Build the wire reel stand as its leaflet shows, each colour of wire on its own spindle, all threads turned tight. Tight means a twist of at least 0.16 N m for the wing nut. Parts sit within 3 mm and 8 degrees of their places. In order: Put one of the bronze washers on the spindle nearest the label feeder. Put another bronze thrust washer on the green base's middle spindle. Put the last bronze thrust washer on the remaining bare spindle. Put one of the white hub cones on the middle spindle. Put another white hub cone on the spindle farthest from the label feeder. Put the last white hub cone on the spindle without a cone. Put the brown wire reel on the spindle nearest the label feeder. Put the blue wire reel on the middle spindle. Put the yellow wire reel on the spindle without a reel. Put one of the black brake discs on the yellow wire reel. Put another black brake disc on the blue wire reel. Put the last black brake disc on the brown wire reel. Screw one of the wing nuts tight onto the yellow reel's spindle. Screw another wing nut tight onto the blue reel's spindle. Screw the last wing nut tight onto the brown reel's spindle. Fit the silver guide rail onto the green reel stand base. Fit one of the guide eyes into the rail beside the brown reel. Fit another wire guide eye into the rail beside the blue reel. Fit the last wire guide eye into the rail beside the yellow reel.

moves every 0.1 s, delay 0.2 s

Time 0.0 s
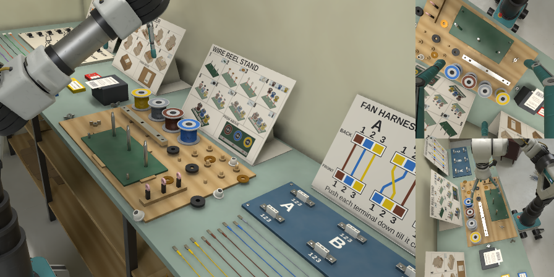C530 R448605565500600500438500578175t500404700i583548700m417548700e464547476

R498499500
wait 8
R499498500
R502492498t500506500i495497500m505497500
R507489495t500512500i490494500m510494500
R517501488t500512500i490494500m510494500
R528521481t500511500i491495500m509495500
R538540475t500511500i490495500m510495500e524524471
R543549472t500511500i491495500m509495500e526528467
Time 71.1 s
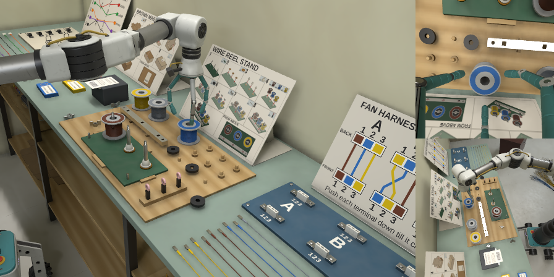C530 R491660558500600500481500598092t500447699i545526699m454527700e425590493

hold
hold
R498508501
R497518501501500500500
R497528501
R498532501e502516501
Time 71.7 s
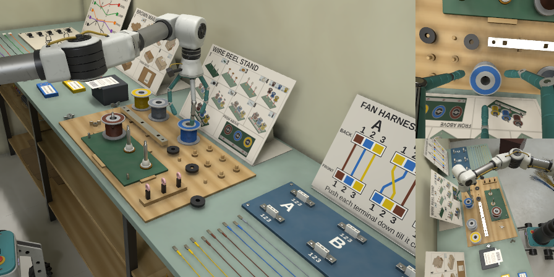C530 R491661558500600500481500598092t500447699i545526699m454527700e425590492

R498529501
R498524501t500503500i497499500m502498499
R498516500t500509500i492496500m507496499
R499508500t500512500i489494500m510494500
Rt500512500i490494500m510494500
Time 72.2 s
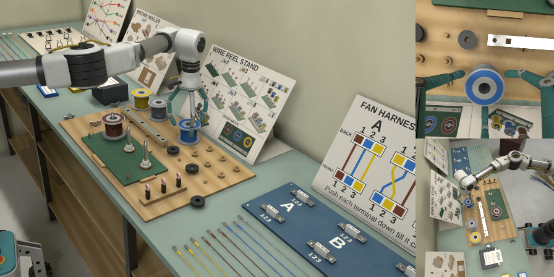C530 R491672559500600501481499598091t500448699i545526699m455526700e426595491

Rt500512500i490494500m510494500
Rt500512500i490494500m510494500
Rt500501500i499499500m502499500
Rt500506498i492495498m508495498
Rt500514496i481488494m518489495
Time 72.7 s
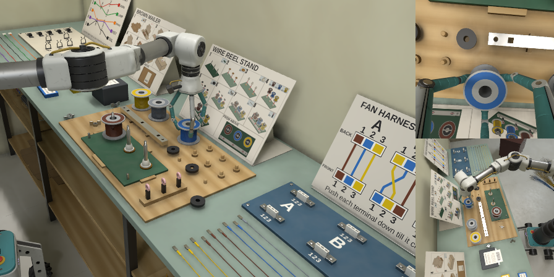C530 R491674558500600501481499598056t500466699i529517699m470517699e426596491

Rt500520494i475485492m524486492
R498499500i475486492
R498497500t500516496m523486492
R497489499t500514497i475485492
R493479497m524486492
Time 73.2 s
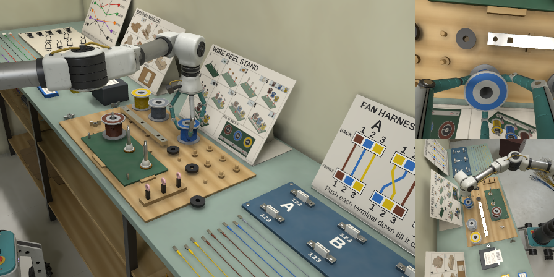C530 R491674559500600501481499598050t500470697i528517698m472516698e426596491

R480468491
R465461484e502477459
R451459478e499473444
R443459473
R439460472i475486492m524488492
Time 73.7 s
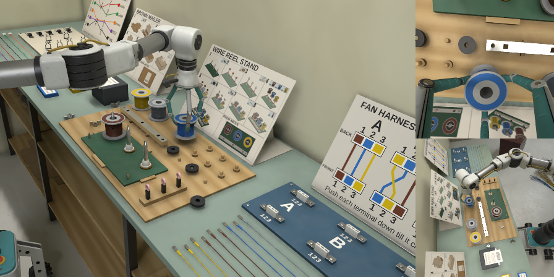C530 R487667557500600501481499598050t500470697i528517699m472516698e427592485

R437461471
R437461471e489480450
R437462471e487481453
R438466472e486482457
R442473473
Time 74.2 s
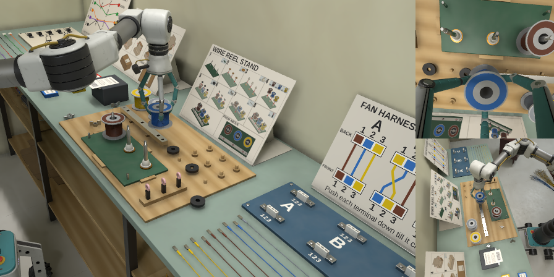C530 R465653545501600501481499598050t500470697i528517699m472516698e425583461

R453487479
R466500485
R480506492m525488492
hold
hold
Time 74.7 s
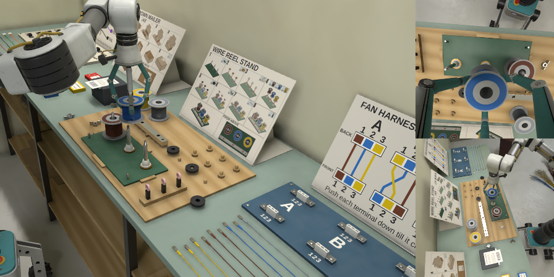C530 R445644535501600501481499598050t500470697i528517699m472516698e420578446

hold
hold
hold
R499502499503500501500
R500506498505500502500
R501511497506500502500i474486491m525489492
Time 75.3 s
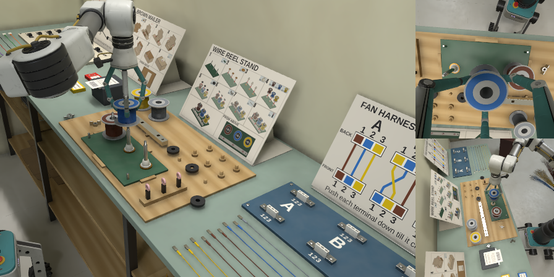C530 R443646534500600501481499598050t500470697i528517699m473516698e420579445

R501514498
R500516500502500500500
R499517501
R498521500
R498525500
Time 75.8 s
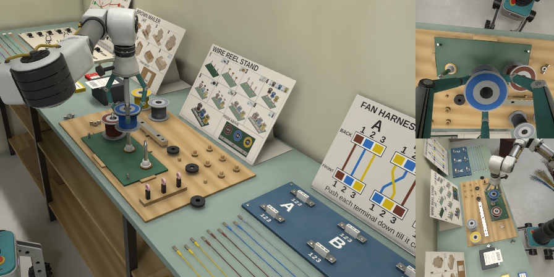C530 R444651534498600506481494598050t500470697i528517698m473517698e420583441

R498530500e501513496
R498534500t500513498i473487491e502514499
R499531501e502512500
R498526501
R499520501
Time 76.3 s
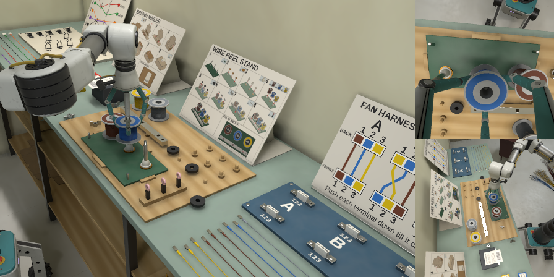C530 R444662534498600506481494598050t500470698i528517698m473517698e420587441

R498516500t500510498i480490494m520492495
R499511500t500503500i493497499m507497499
R498507500t500499500i501500500m499500500
Rt500499500i501501500m499501500
Rt500498500i501501500m499501500
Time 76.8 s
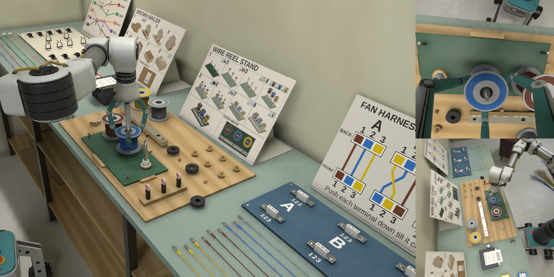C530 R444671534498600506481494598052t500469698i528518699m472517699e421591441

Rt500498500i501501500m499501500
Rt500494500i504502500m495503500
Rt500488501i510505500m490505500
Rt500483501i514507500m486507500
Rt500487501m489506501
Ri506503500
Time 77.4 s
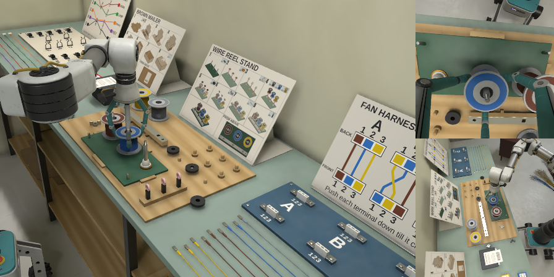C530 R444671534498600506481494598067t500461698i534521699m466521699e421591441

Rt500498500
R499497501t500499500m499500500
R499489501
R499477501
R499460503
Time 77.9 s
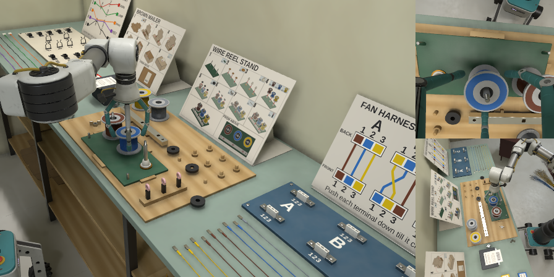C530 R444671534498600506481494598092t500448699i545526699m455526700e421591441

R498448509e499477508
R499448526
R499458545499500500500
R499476561498500500500
R499492571e514490569
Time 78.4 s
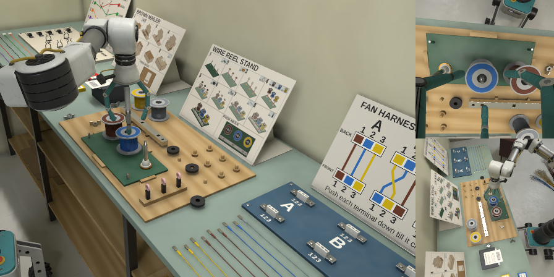C530 R444656537499600506481493598092t500447699i545526699m454526700e421585443

R498502575498500499500
R498507577
R498508577499500499500
R499509577499500499500e500506577
R499509577e495506579
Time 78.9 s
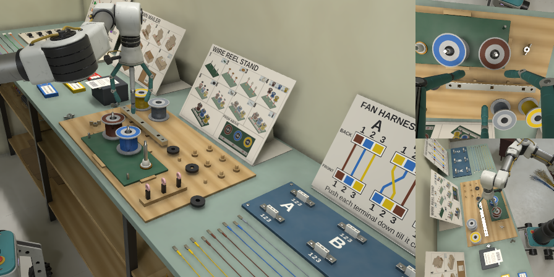C530 R443653564499600504481496598092t500447699i545526699m454526700e425581469

R499509577499500498500e489506580
R499509577
R499509577499500498500
R498508574
R498508569499500499500
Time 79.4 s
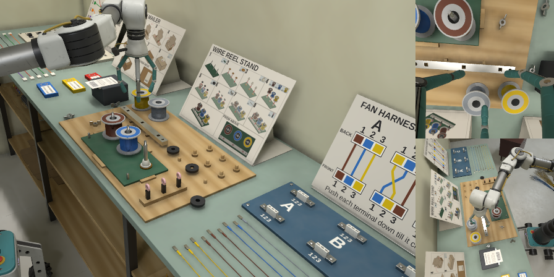C530 R443657594499600501481498598092t500447699i545526699m454526700e422583500

R498506557
R498504543
R498502526
hold
hold
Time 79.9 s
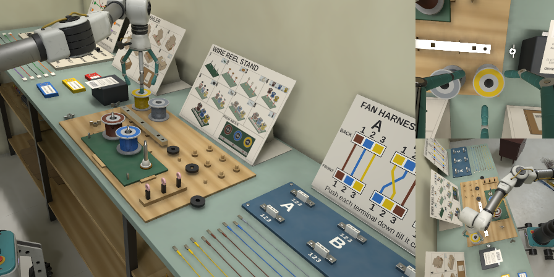C530 R442660617499600500481500598092t500447699i545526699m454526700e409589529

hold
hold
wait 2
R498508499
R498518499e501509502
R497528499e502514502
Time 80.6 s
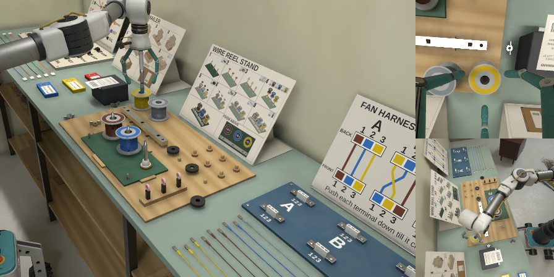C530 R442660619500600500481500598092t500447699i545526699m454526700e407590533

R498532499e501514503
R498529499e501515503
R498524500t500503500i497498500m502499499
R498516500t500509500i493495500m507496499
R499509500t500512500i489494500m510494500
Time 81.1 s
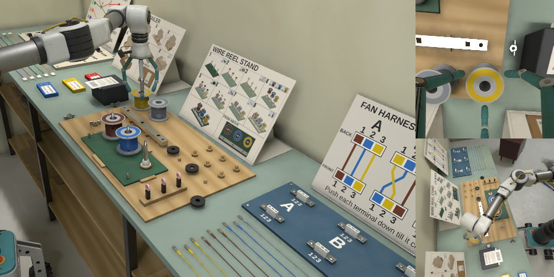C530 R442670619500600500481500598092t500447699i545526699m454526700e408593532

Rt500512500i490494500m510494500
Rt500512500i490494500m510494500
Rt500512500i490494500m510494500
Rt500502500i497499500m503499500
Rt500507498i491495498m509495498
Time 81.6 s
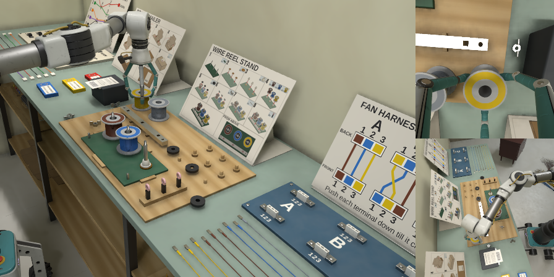C530 R442674619500600500481500598061t500464699i532518699m467519699e408596532

Rt500515495i480488494m519489494
Rt500520494i474484491m525486492
hold
Rt500516496
Rt500515497m525486492
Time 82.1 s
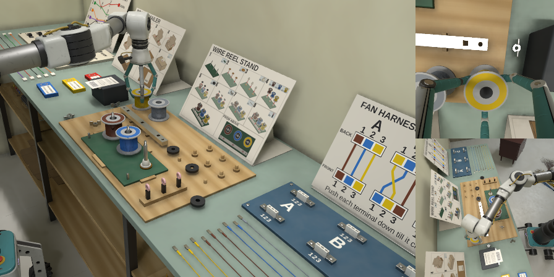C530 R442674619500600501481499598050t500471698i528517699m472516699e408596532

R498500499i475484492
hold
hold
hold
R498489499
R498478498
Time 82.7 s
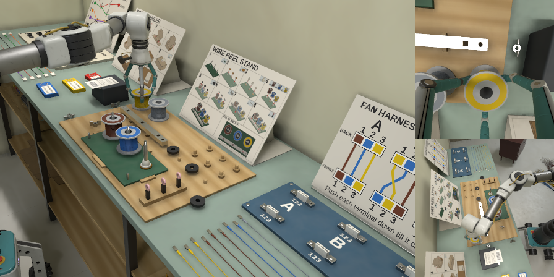C530 R442674619500600501481499598050t500471698i527517699m473516698e409596532

R499460492
R500447484499500499500i474485491m525487492
R503443470e513467470
R505447455e520468454
R507460441e525472439
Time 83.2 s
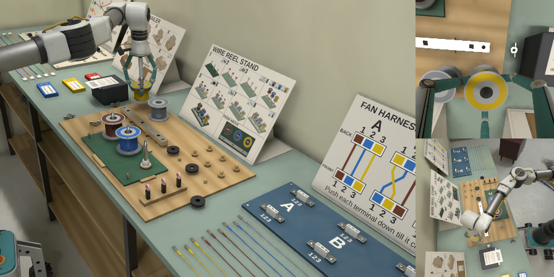C530 R442663616500600500481500598049t500471698i528516699m473516699e410591529

R508471431e526479429
R508481426e524486426
R508486425e520492426
R508488425e515495427
R508489425i473486491m525488492e510495428
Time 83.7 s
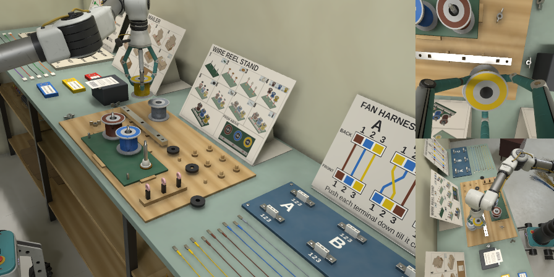C530 R447650593501600500482500598049t500471698i528516699m473516699e419580506

R508489425e506497429
R508489425e502498430
R509489425e499501434
R509489425e495501434
R508489425e492501435
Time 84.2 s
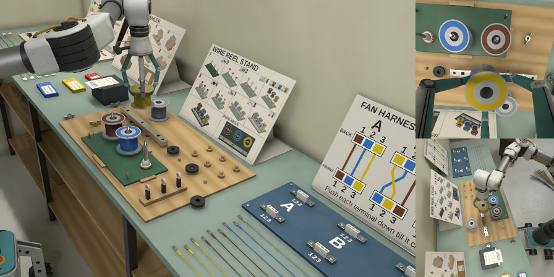C530 R451647564501600501482500598049t500471698i528517699m473517699e424578478

R508489425e489504436
R508489425e486504439
R509489426e483505441
R508493429e482507445
R507498434e481510449
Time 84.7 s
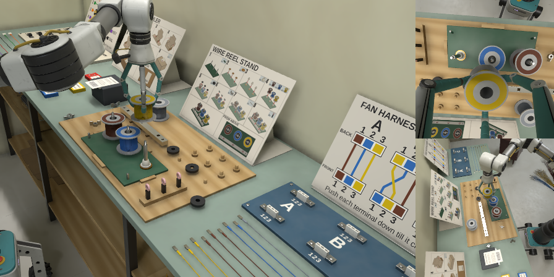C530 R456643535501600500482500598049t500471698i528517699m473517699e422579452

R505505448
R503510464
R502509481
R500505492
Rt500514497i473486491m526488492
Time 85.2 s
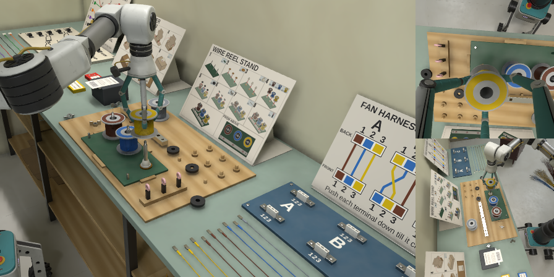C530 R459645513501600500481500598049t500471698i528517699m473517699e416582433

hold
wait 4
R498497502
hold
hold
R499498501
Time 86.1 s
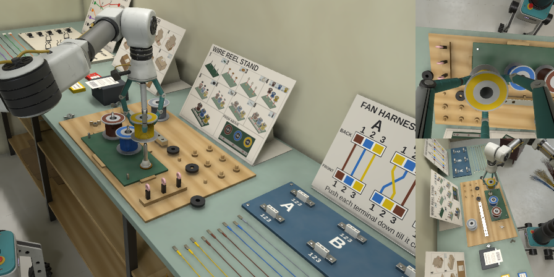C530 R460646512501600500481500598049t500471698i528517699m473517699e415583431

R499498501i472487490m526489491
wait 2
R500503499503500501500
R501508498506500502500
R501513497506500502500
R500515498
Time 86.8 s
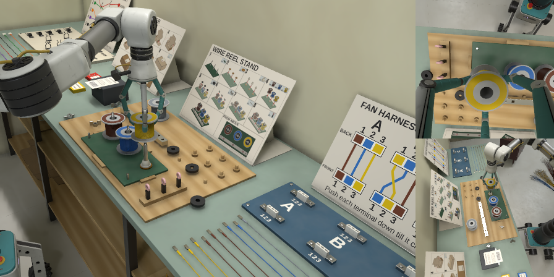C530 R460646512500600501481499598049t500471698i527517698m473517698e415583432

R499515500
R498516501
R498520501
R498525500
R499531500t500513498m527490492e500510497
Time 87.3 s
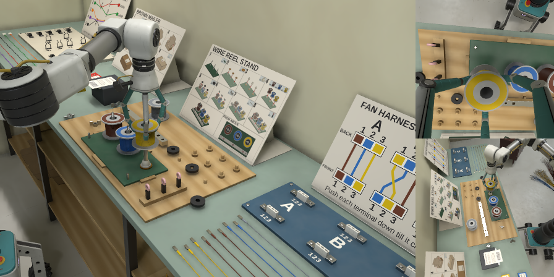C530 R460653512499600506481494598049t500471698i527517698m473517698e415587429

R499534501
R498531501
R498525501
R498520500
R498517500t500510498i478490493m520492494
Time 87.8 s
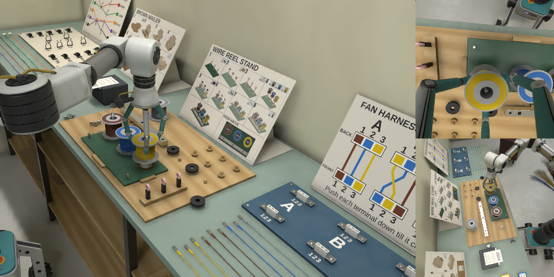C530 R460665512498600505481494598050t500471698i528517699m473517698e415590428

R499511500t500503499i492496498m507497498
R498507501t500499500i501500500m499500500
Rt500499500i501500500m499501500
Rt500498500i501501500m499501500
Rt500498500i501501500m499501500
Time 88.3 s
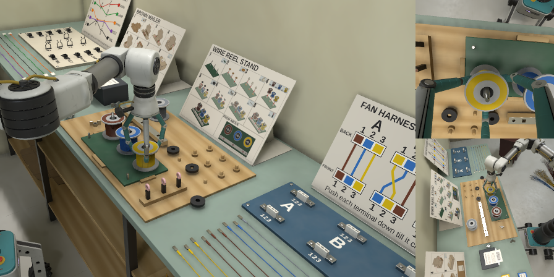C530 R460671512498600506481494598053t500470698i529518699m472518699e415593428

R499499500t500493500i505503500m495503500
Rt500487501i510505501m490505501
Rt500483501i514507501m486507501
Rt500486501m488505501
Ri506503500m493503500
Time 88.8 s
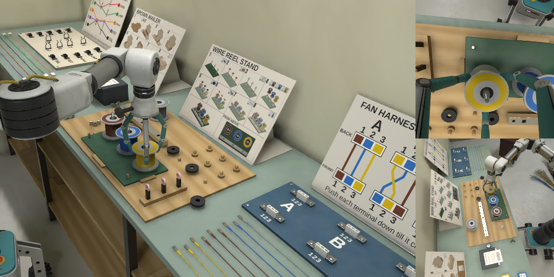C530 R460671512498600506481494598073t500458699i537522699m464522699e415593428

hold
R499497501
R499490501
R499479501
R501464500
R505453500t500503500i498499500m502498500
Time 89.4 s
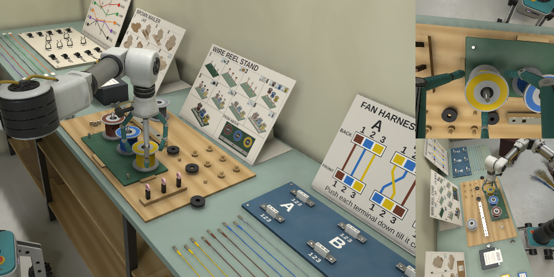C530 R460671512498600506482494598092t500447700i545526700m454527700e415593428

R519451499t500508500i493496500m507496500e503483510
R535457499499500500500t500512500i490494500m510494500e509482522
R551471498498500500500t500512500i490494500m510494500e513486530
R560486498497500499500t500512500i490494500m510494500
R561505497497500499500t500504499i495497499m505497499
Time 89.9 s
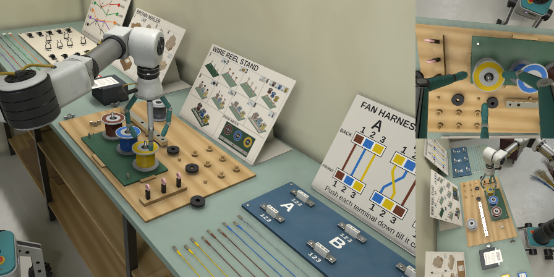C530 R465656511499600506482494598077t500455700i539523700m461523700e416588430

R557522498497500498500t500511498i486492497m514492497
R548536498t500502500i497499500m503499500
R538543499498500498500t500507499i493496499m507496499
R527539499498500498500t500497501i504502502m496502502e509516522
R517531500e507513517
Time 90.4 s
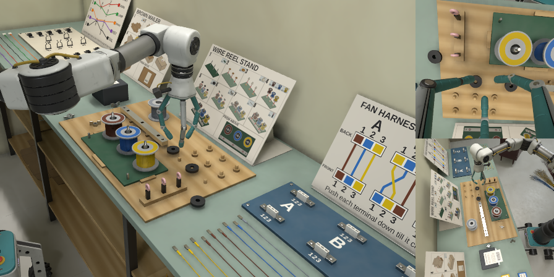C530 R487658511499600503482497598044t500471698i524514698m476514698e422588445

R509518500
hold
hold
R499500500
hold
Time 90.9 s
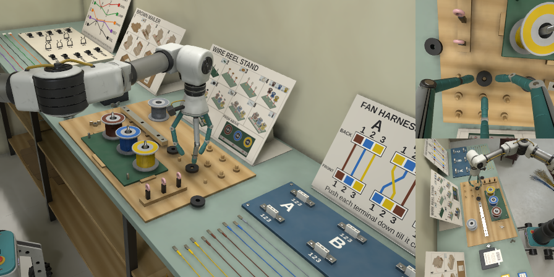C530 R495669511500600501481499598051t500468699i527516700m472516700e424593451

hold
R498506500499500500500
R498513500
R498521501
R499523501
R498521500
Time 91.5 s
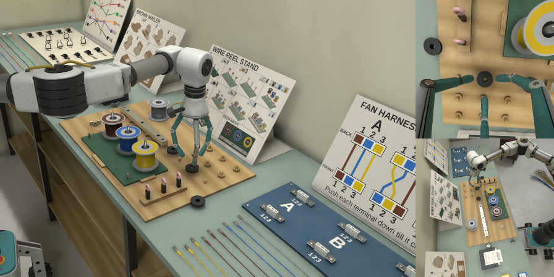C530 R495671510500600500481500598051t500468699i527516700m472516700e424594451

R498517500t500502500i497498500m503498500
R498511500t500505500i495497500m505497500
R499506501i495497500
Rt500505500i495497500m505497500
Rt500505500i495497500m505497500
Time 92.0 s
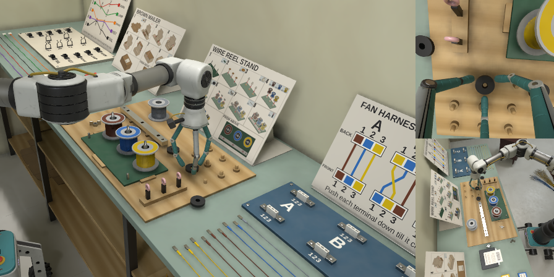C530 R495679510500600500481500598045t500470699i525514700m475514700e425598451

Rt500500501i499500499m501500499
R498499500t500505498i491495497m508496497
Rt500512496i483491494m516491494
Rt500517494i478487492m522488492
hold
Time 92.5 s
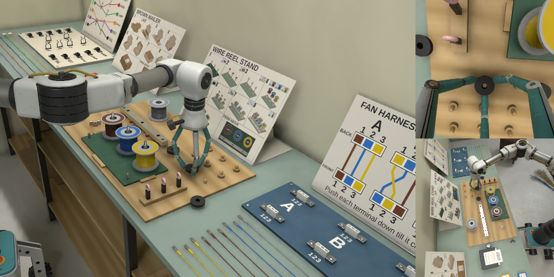C530 R495680510500600500481500598038t500474700i522512699m478512699e425598451

Rt500515496
R499497501t500509498i485491495m515491496
R499490501
R497480501
R490467502e498484496
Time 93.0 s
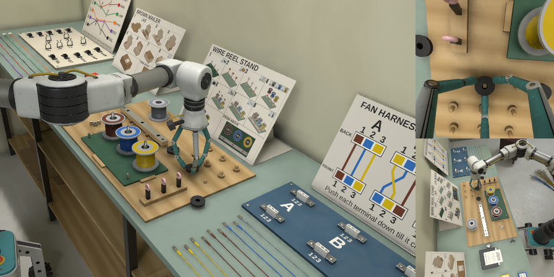C530 R495680510500600500481500598036t500476698i521512699m479512699e425598451

R479458503e495481488
R465455505e492480480
R453456506e489482474
R445459507e487484471
R442460508e488484475
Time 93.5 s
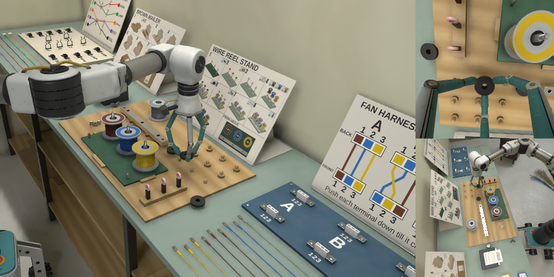C530 R489668511500600500481500598036t500475698i521512699m479512699e423592447

R443463508t500511497i483489494m518491494e488484478
R448466508t500513496i481488493m520489493e489487481
R457472506t500515496i479487492m522488492
R467479505
R480486503t500512497i482489494m518490494
